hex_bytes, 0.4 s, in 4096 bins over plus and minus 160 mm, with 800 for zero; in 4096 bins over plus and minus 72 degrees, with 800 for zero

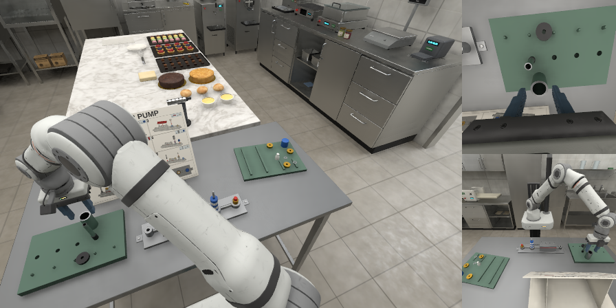R -469 611 385, 0 100 0, -93 0 -37, 48. Base. Camera 715, 0 68 73, 100 0 0

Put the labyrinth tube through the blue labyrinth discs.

80080295D800800800901800800800
